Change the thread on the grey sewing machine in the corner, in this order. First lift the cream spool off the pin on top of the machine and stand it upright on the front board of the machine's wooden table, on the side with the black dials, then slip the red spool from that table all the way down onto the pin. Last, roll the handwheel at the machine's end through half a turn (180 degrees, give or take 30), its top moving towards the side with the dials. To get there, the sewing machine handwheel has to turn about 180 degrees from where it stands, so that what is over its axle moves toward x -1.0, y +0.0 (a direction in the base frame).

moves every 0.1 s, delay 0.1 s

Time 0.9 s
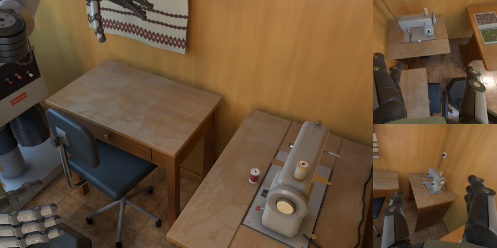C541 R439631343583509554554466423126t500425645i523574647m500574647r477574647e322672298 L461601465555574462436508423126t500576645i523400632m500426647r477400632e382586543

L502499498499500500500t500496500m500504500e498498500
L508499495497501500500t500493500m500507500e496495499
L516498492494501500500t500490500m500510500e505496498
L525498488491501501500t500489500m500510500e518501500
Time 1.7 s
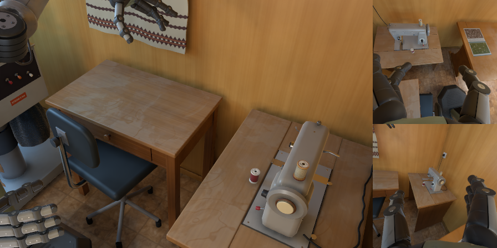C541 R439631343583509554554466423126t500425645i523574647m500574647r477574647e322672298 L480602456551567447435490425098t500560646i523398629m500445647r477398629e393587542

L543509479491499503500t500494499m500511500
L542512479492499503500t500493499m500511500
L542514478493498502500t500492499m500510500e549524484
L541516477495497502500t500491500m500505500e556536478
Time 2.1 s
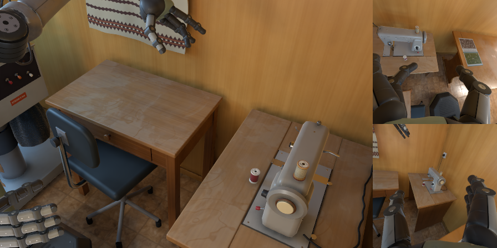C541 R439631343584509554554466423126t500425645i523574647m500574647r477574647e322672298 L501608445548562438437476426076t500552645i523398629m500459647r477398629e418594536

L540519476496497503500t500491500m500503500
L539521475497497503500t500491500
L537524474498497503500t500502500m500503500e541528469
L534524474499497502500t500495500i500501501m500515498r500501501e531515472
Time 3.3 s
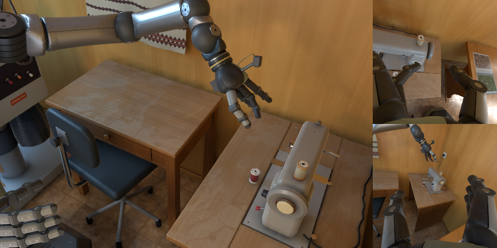C541 R439631343584509554554466423126t500425645i523574647m500574647r477574647e321672298 L547642414551568447451473417060t500540645i523398629m500462647r477398629e458618499

L537525479508494495500
L538522481509494494500e515487462
L538515484510493493500e513476464
L536506489509493491500e510478466
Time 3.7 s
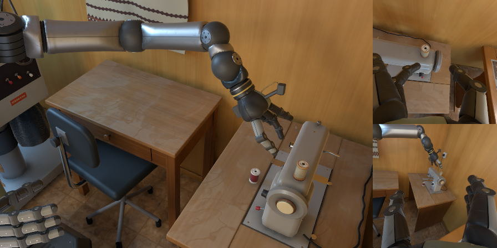C541 R439631343584509554554466423126t500425645i523574647m500574647r477574647e321672298 L564653405559570460456487411060t500540645i523398630m500462647r477398630e464617483

L527500493507495492500e507485472
L519497496505496494500e505489477
L511496499503497496500e504491485
L504496499e501497491
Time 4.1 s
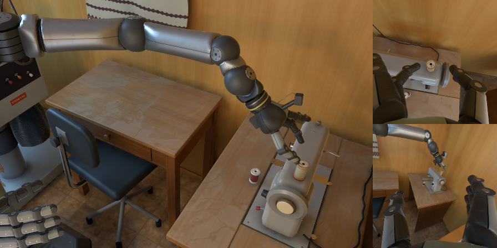C541 R439631343583509554554466423126t500425645i523574647m500574647r477574647e321672298 L576654402568567472462500408060t500540645i523398630m500462647r477398630e468608469

L500498501500500499500e501501497
hold
hold
L501505500t500496500m500504500
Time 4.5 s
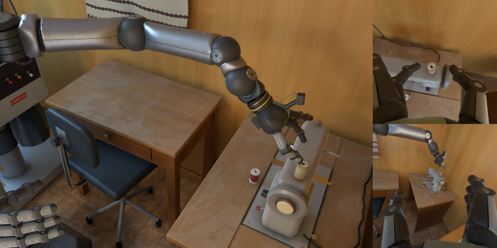C541 R439631343583509554554466423126t500425645i523574647m500574647r477574647e321672298 L576654402569567472462500408060t500540645i523398630m500462647r477398630e468608470

L505514500t500495500m500505500
L509526500t500495500m500505500
L510535501t500495500m500505500
L507534501t500495500m500505500e501508484
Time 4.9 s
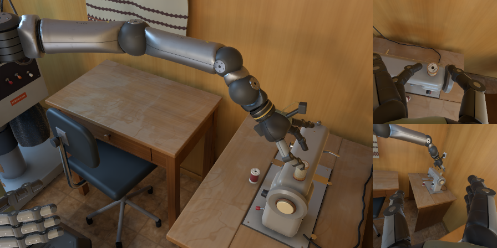C541 R439631343584509554554466423126t500425645i523574647m500574647r477574647e321672298 L580665402568567472462500408051t500535645i523398630m500467647r477398630e468612465

L502525500t500495500m500505500e501505488
L499513500t500494500m500505500e500503493
L498505501t500494500m500505500
Lt500494500m500505500
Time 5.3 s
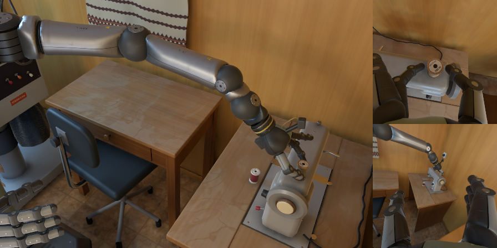C541 R439631343583509554554466423126t500425645i523574647m500574647r477574647e321672298 L581673402569567472462500408041t500531645i523398630m500472647r477398630e468613463

Lt500494500m500505500
Lt500494500m500505500
Lt500494500m500505500
L498498500t500494500m500505500
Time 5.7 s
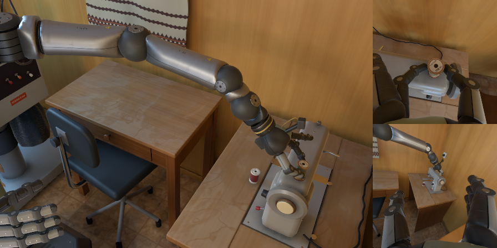C541 R439631343583509554554466423126t500425645i523574647m500574647r477574647e321672298 L581673402569567472462500408029t500524645i523398630m500477647r477398630e468613463

Lt500499500m500501500
Lt500496498m500507497
Lt500493497i500503503m500513495r500503503
Lt500490496i500507506m500516494r500507506
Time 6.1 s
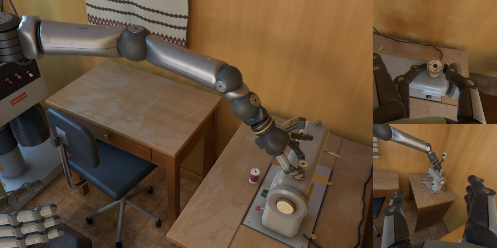C541 R439631343583509554554466423126t500425645i523574647m500574647r477574647e321672298 L581673402569567472462500408025t500522645i523398630m500479647r477398630e468613463

Li500508506r500508506
Li500507506r500507506
Li500506505r500506505
Li500507504r500507504
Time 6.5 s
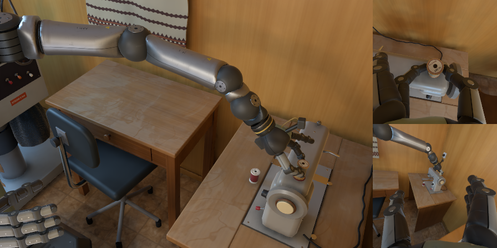C541 R439631343583509554554466423126t500425645i523574647m500574647r477574647e321672298 L581673402569567472462500408024t500521644i523406636m500480646r477406636e468613463

hold
hold
hold
hold
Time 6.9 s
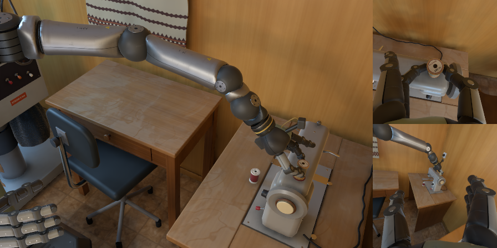C541 R439631343583509554554466423126t500425645i523574647m500574647r477574647e321672298 L581673402569567472462500408024t500521644i523417644m500480646r477417644e468613463

L497497501
hold
hold
hold
L498492500
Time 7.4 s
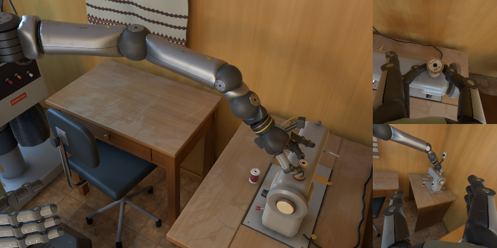C541 R439631343583509554554466423126t500425645i523574647m500574647r477574647e321672298 L581672402569567472462500408023t500521644i523417644m500480646r477417644e468613464

L498484500e500487498
L498476500e501480497
L497471501e501477496
L494468503e499475502
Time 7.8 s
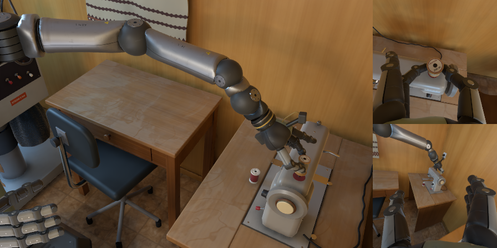C541 R439631343583509554554466423126t500425645i523574647m500574647r477574647e321672298 L581665402569567471462500408023t500521644i523417644m500480646r477417644e468605464

L488471508e498482514
L475485518e495490535
L464503526e490499550
L460517529
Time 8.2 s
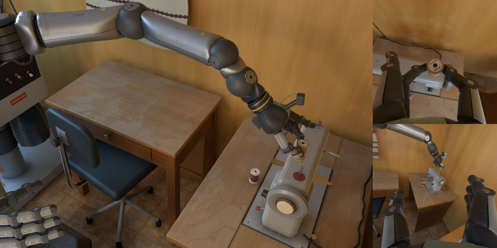C541 R439631342583509554554467423126t500425645i523574647m500574647r477574647e321672298 L575656405569567472462500407023t500521644i523417644m500480646r477417644e467599473

L461523527500499500500
L464532524
L468537521
L473543519
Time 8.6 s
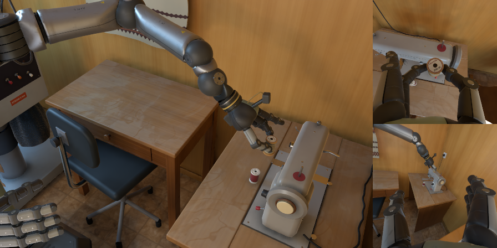C541 R439631343583509554554466423126t500425645i523574647m500574647r477574647e321672298 L557668419569567473463500407023t500521644i523417644m500480646r477417644e459605497

L478545516
L479547515
L480547514500500500500
L480548514
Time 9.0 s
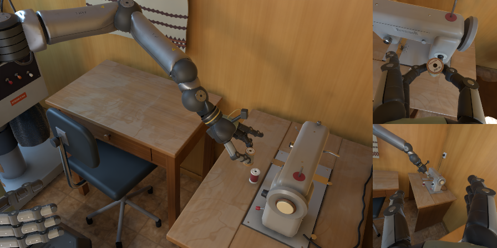C541 R439631343583509554554466423126t500425645i523574647m500574647r477574647e321672298 L549686425569567473463500407023t500521644i523417644m500480646r477417644e456610503

L482547513
L483548513500499500500e499514499
L485547511
L489542507
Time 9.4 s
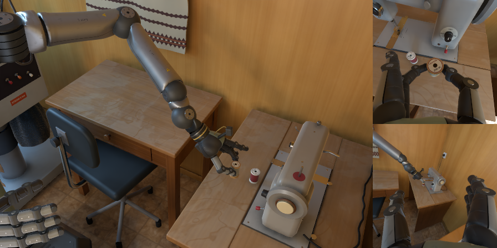C541 R439631343583509554554466423126t500425645i523574647m500574647r477574647e321672298 L541708431569567473464500407023t500521644i523417644m500480646r477417644e454617505

L491538505
L496527502
L498518501
L499508499
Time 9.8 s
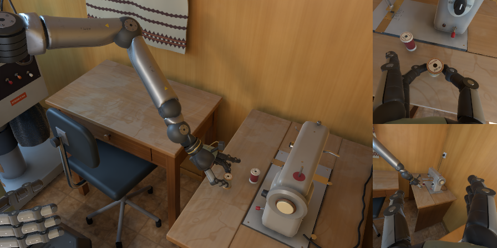C541 R439631343583509554554466423126t500425645i523574647m500574647r477574647e321672298 L538724434569567473464500407023t500521644i523417644m500480646r477417644e455624501

L498502500
hold
hold
hold
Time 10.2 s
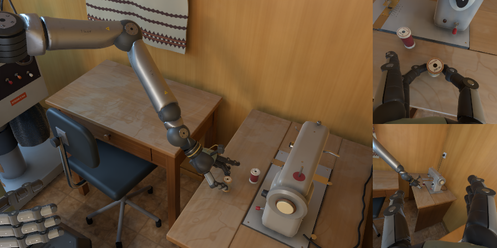C541 R439631343583509554554466423126t500425645i523574647m500574647r477574647e321672298 L538727433569567473464500407023t500521644i523417644m500480646r477417644e455625500

hold
L500498499
hold
L500499499
L500499500
hold
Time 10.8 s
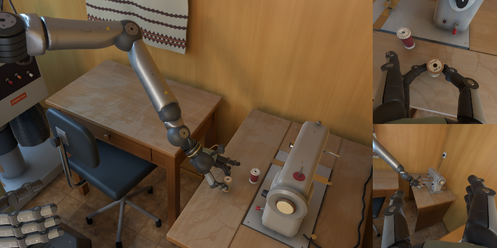C541 R439631343583509554554466423126t500425645i523574647m500574647r477574647e321672298 L538726433569567473464500407023t500521644i523417644m500480646r477417644e456625500

hold
L499500500
L499502500
L499504500
L499505500
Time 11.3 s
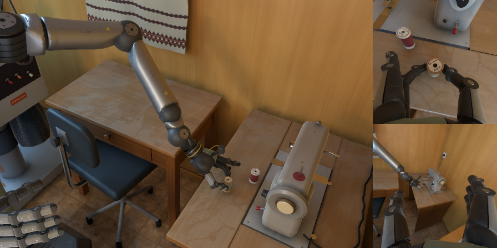C541 R439631343583509554554466423126t500425645i523574647m500574647r477574647e321672298 L538727433569567473464500407023t500521644i523417644m500480646r477417644e456626499

L498505500
L498504500
L499504500
L499498501
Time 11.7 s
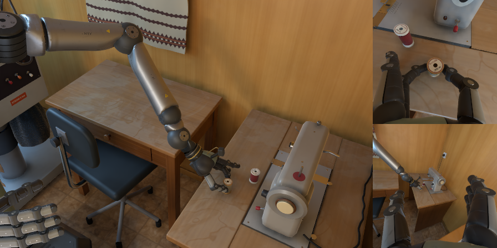C541 R439631343583509554554466423126t500425645i523574647m500574647r477574647e321672298 L538729433569567473464500407023t500521644i523417644m500480646r477417644e456627498

hold
hold
hold
hold
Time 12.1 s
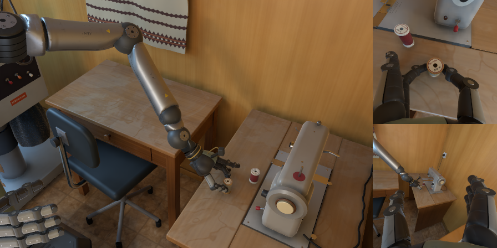C541 R439631343583509554554467423126t500425645i523574647m500574647r477574647e321672298 L538729433569567473464500407023t500521644i523417644m500480646r477417644e456627499

hold
L499499500t500496499i500497498m500507498r500497498
L499500500t500499500i500499500m500501500r500499500
Lt500501500m500499500
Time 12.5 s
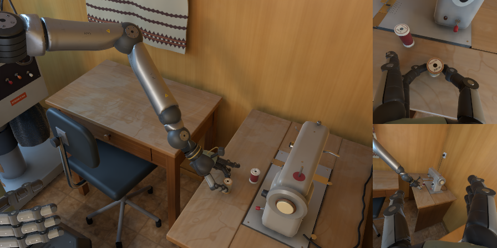C541 R439631343583509554554466423126t500425645i523574647m500574647r477574647e321672298 L538729433569567473464500407024t500521645i523418644m500480646r477418644e456627499

hold
L499499500t500501500m500499500
Lt500502500
Lt500506500i500495497m500495500r500495497
Lt500510500i500489493m500491500r500489493
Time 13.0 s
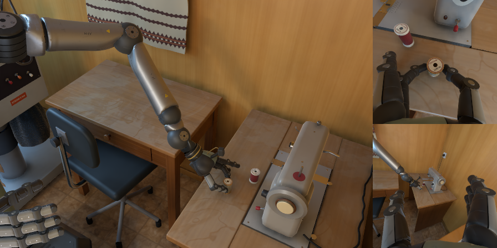C541 R439631343583509554554466423126t500425645i523574647m500574647r477574647e321672298 L538729433569567473464500407027t500523645i523417643m500478646r477417643e456627499

Lt500512500i500491494m500488500r500491494
Lt500512500i500489491m500488500r500489491
Lt500509500i500493495m500491500r500493495
Lt500506500
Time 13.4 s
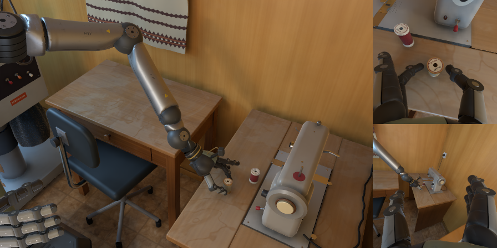C541 R439631343583509554554466423126t500425645i523574647m500574647r477574647e321672298 L538729433569567473464500407051t500535645i523407637m500466646r477407637e456627499

hold
L499497500i500495496r500495496
L499492500i500494495r500494495
L499485500
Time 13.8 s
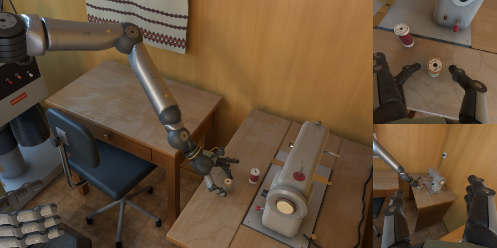C541 R439631343583509554554466423126t500425645i523574647m500574647r477574647e321672298 L538729433569567473464500407059t500539645i523402633m500462646r477402633e456627499

L499477500
L503470502
L511467507500499500500
L522470512
